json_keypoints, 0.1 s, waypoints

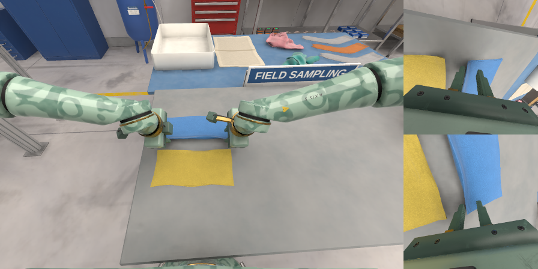R 508 -93 27, 44 12 -89, 90 0 44, 27. L 505 121 28, 43 -12 -89, 90 0 44, 27. Base. Head 0 52. Camera 162 0 467, 62 0 -78, 0 -100 0
{"right": {"points": [455.5, -107.4, 134.1, 486.5, -92.6, 16.7, 529.0, -92.6, 37.5]}, "left": {"points": [453.3, 136.0, 135.2, 526.6, 121.1, 38.4, 484.2, 120.9, 17.8]}, "base": [0.0, 0.0, 0.000], "head": [0.000, 0.900]}

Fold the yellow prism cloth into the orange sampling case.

{"right": {"points": [445.3, -107.3, 149.1, 473.4, -92.6, 30.2, 522.1, -92.7, 54.0]}, "left": {"points": [443.1, 135.9, 150.1, 519.7, 121.1, 55.0, 471.1, 120.9, 31.2]}, "base": [0.0, 0.3, 0.000], "head": [0.008, 0.899]}
